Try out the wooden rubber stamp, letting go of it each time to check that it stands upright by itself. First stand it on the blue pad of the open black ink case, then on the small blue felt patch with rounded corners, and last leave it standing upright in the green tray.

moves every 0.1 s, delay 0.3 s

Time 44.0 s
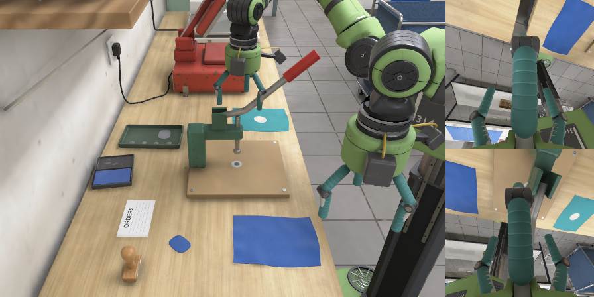C535 R512612459500600500430500571102e556538511 L550599350500600500430500571102e617554332

hold
R500498500 L500498500
R500493500e500493500 L500493500e500493500
R500485500e500485500 L500485500e500485500
R500476500e500477500 L500476500e500477500
R500470500e501473500 L500470500e500473501
R500469500e501473500 L500469500e500472501
R500470500e501473500 L500470500e500472501
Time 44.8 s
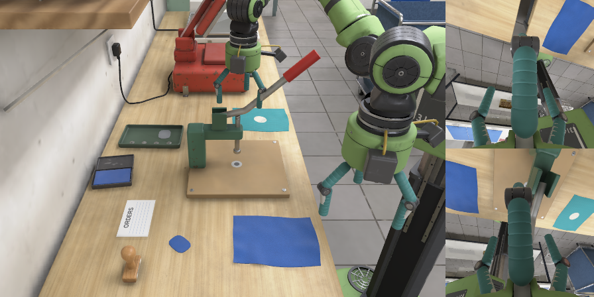C535 R512608459500600500430500571102e556534511 L550594350500600500430500571102e617550332

R500473500e500474500 L500473500e500473500
R500474500e500474500 L500474500e500473500
R500475500e500474500 L500475500e500474500
R500475500e500474500 L500476500e500475500
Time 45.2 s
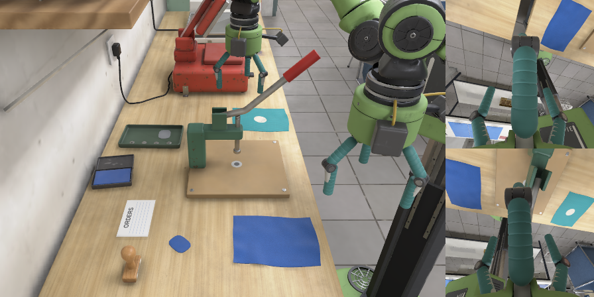C535 R512597459500600500430500571102e556525511 L550584350500600500430500571102e616540332

R500475500e500474500 L500475500e500475500
R500474500e500474500 L500474500e500475500
R500475500e500475500 L500475500e500475500
R500477500e499476500 L500476500e500476499
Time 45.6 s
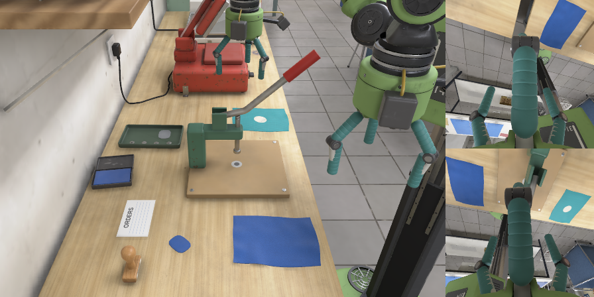C535 R512588459500600500430500571102e556516511 L550575350500600500430500571102e616531332

R500481500e498476500 L500481500e500477498
R500488500e498482500 L500488500e500484498
hold
hold
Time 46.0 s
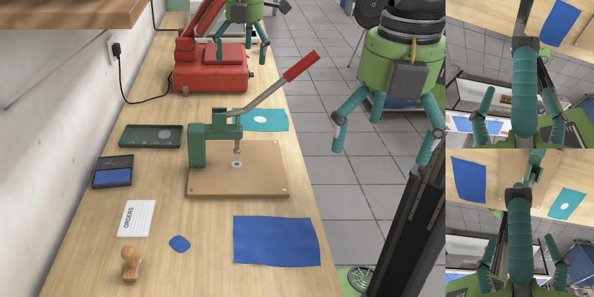C535 R512580459500600500430500571102e556507511 L550566350500600500430500571102e616523332

hold
hold
hold
hold
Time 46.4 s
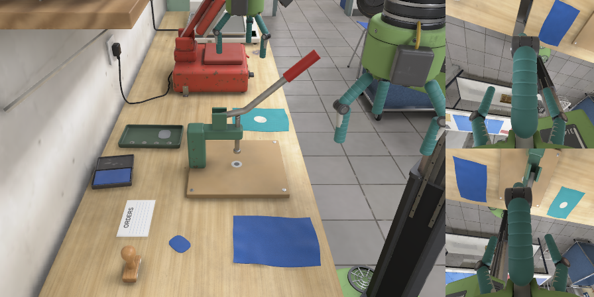C535 R512579459500600500430500571102e556505511 L550566350500600500430500571102e617521332

R497502498499499502500
R493505495497497504500
R488510491494495507500
R485513489492493509500
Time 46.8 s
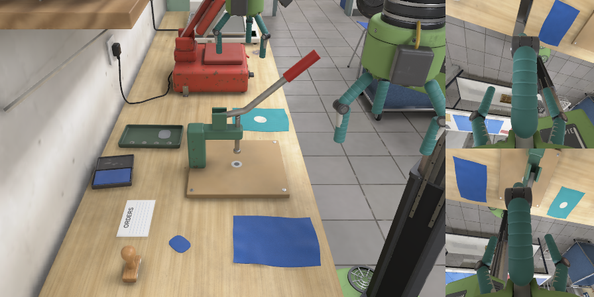C535 R512579459500600500430500571102e556505511 L550565350500600500430500571102e617521332

R482517487490491512500
R481519486488490514500
R482521485487490516500
R483520485487489516500
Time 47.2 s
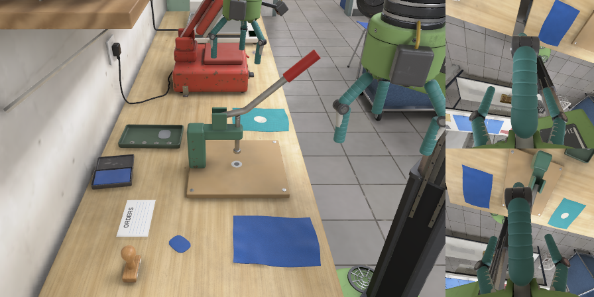C535 R506584455488599489424498565102e555508514 L550565350500600500430500571102e617521332

R485521485487489516500
R485520485487489516500
R486521485487489516500
R486521484487489516500
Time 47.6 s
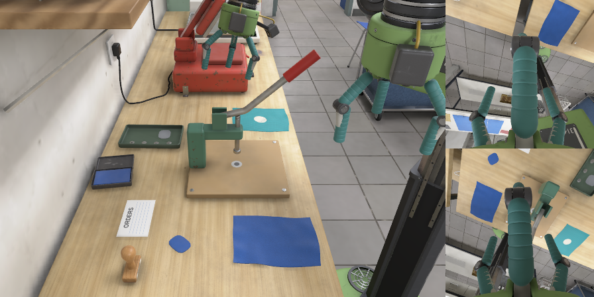C535 R500591450472592472417492555102e556514518 L550565350500600500430500571102e617521332

R486522484487489516500
R486524482487490515500
R485528480488490513500
R483532475490492511500
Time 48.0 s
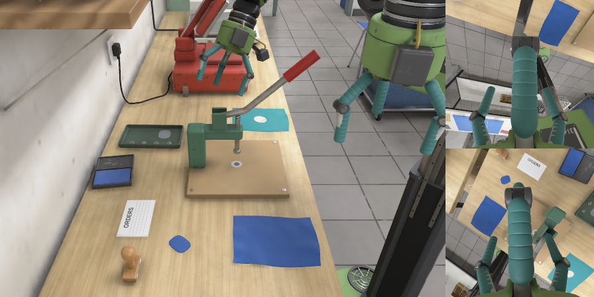C535 R496598445462581456413484547102e554519520 L550565350500600500430500571102e617521332

R480539470494494508500
R477544464
R474546460
R473545458
